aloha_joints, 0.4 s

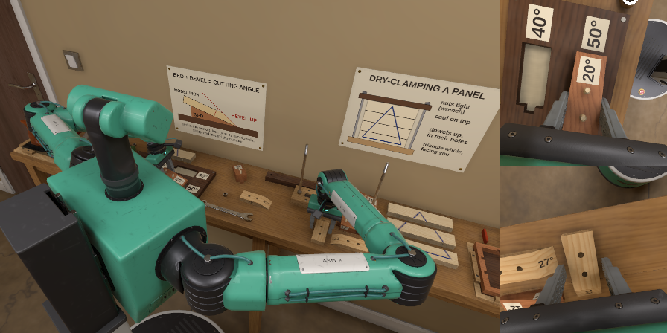R joints 91 48 -100 104 -92 81 -145, 574 -238 31, 0 0 -100, -36 93 0, 54. L joints 65 90 -74 140 86 -72 162, 361 335 52, 9 -20 -98, -93 -37 -1, 43. Torso joints 599. Base. Camera -155 -550 885, 59 52 -62, 68 -74 2
[1.137, 1.563, -1.290, 2.450, 1.504, -1.263, 2.829, 0.39, 1.591, 0.834, -1.748, 1.821, -1.598, 1.408, -2.527, 0.49, 0.599, 0.000, 0.000, 0.000]

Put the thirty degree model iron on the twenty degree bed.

[1.118, 1.561, -1.304, 2.448, 1.476, -1.244, 2.832, 0.30, 1.568, 0.829, -1.759, 1.811, -1.616, 1.387, -2.529, 0.03, 0.598, 0.000, 0.000, 0.000]
